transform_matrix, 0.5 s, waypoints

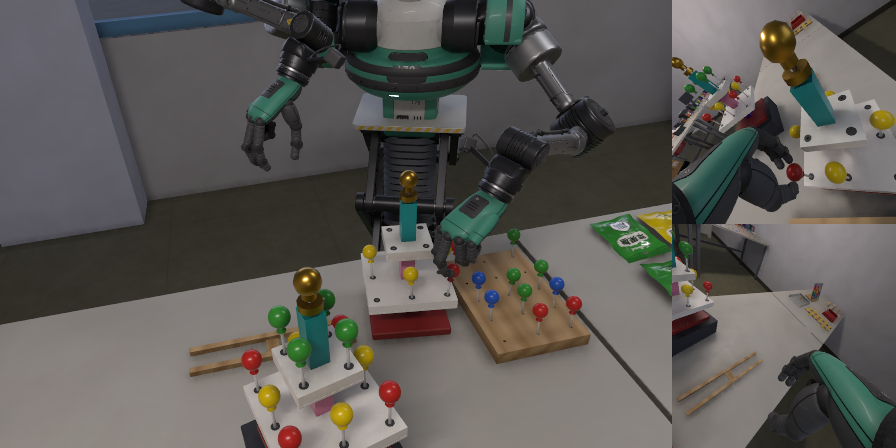R 507 -189 323, 6 6 -100, 70 -71 0, 45, tips 15 17 125, 23 77 125, 7 77 125, -10 41 66, -22 39 59. L 579 132 171, 2 -2 -100, -68 73 -2, 25, tips 16 -25 125, 24 -65 126, 6 -65 126, -10 -42 56, -22 -42 51. Base. Camera 1322 111 754, -80 -20 -56, -21 98 -6
right matrix: 0.711 0.701 0.063 0.507 0.698 -0.714 0.060 -0.189 0.087 0.001 -0.996 0.323; gripper: 0.045; thumb: 0.015 0.017 0.125; index: 0.023 0.077 0.125; middle: 0.007 0.077 0.125; ring: -0.010 0.041 0.066; little: -0.022 0.039 0.059
left matrix: -0.729 -0.685 0.015 0.579 -0.685 0.729 -0.015 0.132 -0.001 -0.022 -1.000 0.171; gripper: 0.025; thumb: 0.016 -0.025 0.125; index: 0.024 -0.065 0.126; middle: 0.006 -0.065 0.126; ring: -0.010 -0.042 0.056; little: -0.022 -0.042 0.051
base: 0.000 0.000 0.000

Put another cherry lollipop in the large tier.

right matrix: 0.711 0.700 0.063 0.506 0.698 -0.714 0.060 -0.188 0.087 0.001 -0.996 0.323; thumb: 0.015 0.017 0.124; index: 0.024 0.076 0.126; ring: -0.010 0.041 0.065; little: -0.021 0.039 0.059
left matrix: -0.560 -0.828 0.018 0.586 -0.828 0.560 0.012 0.223 -0.020 -0.008 -1.000 0.173; gripper: 0.040; thumb: 0.016 -0.018 0.125; index: 0.024 -0.075 0.126; middle: 0.006 -0.074 0.126; ring: -0.010 -0.041 0.062; little: -0.021 -0.039 0.057
